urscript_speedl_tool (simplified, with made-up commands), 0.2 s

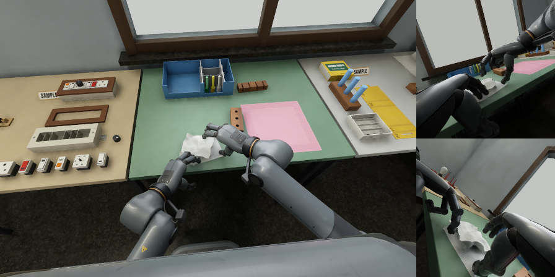R 22 546 353, -40 85 34, -65 -52 56, 63, tips 17 8 123, 27 87 125, 6 87 124, -13 40 67. L -47 580 259, 47 82 33, -7 41 -91, 64, tips 17 -7 124, 27 -86 125, 6 -88 125, -13 -40 67. Base. Camera 1363, 0 82 57, 100 0 0

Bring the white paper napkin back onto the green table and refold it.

right: speedl(in_tool([0.002, 0.014, -0.021, 0.00, 0.00, 0.00]), a=5)
right: rq_move(68)
right: set_thumb([0.000, 0.000, 0.000])
right: set_index([0.000, 0.000, 0.000])
right: set_middle([0.000, 0.000, 0.000])
right: set_ring([0.000, 0.000, 0.000])
left: speedl(in_tool([0.000, 0.000, 0.000, 0.00, 0.00, 0.00]), a=5)
left: rq_move(89)
left: set_thumb([0.000, 0.000, 0.000])
left: set_index([0.000, 0.000, 0.000])
left: set_middle([0.000, 0.009, -0.005])
left: set_ring([0.000, 0.000, 0.000])
set_base([0.000, 0.000, 0.00])
